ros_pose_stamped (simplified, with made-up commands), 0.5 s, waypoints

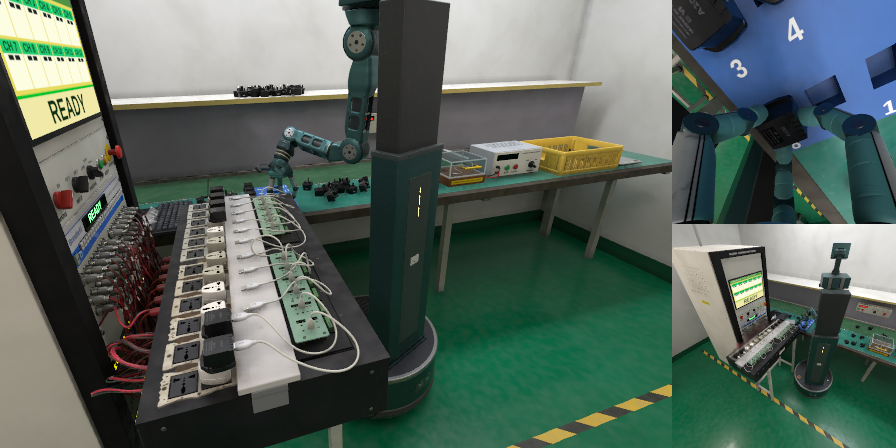R 333 184 52, -6 3 -100, 7 -100 -3, 35, tips 0 -27 151, 20 12 150, -24 14 151. Base. Camera -794 922 540, 68 -61 -41, -68 -74 -2
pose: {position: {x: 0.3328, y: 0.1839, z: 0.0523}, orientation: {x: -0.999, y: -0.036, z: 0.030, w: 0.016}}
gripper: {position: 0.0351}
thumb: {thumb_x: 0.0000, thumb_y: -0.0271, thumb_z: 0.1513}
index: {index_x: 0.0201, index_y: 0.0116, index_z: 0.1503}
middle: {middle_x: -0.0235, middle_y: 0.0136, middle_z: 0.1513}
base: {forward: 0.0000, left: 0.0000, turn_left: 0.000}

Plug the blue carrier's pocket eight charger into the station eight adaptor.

pose: {position: {x: 0.3326, y: 0.1838, z: 0.0780}, orientation: {x: -0.999, y: -0.037, z: 0.030, w: 0.016}}
gripper: {position: 0.0204}
thumb: {thumb_x: 0.0000, thumb_y: 0.0000, thumb_z: 0.1380}
index: {index_x: -0.0090, index_y: -0.0054, index_z: 0.1312}
middle: {middle_x: 0.0094, middle_y: -0.0074, middle_z: 0.1293}
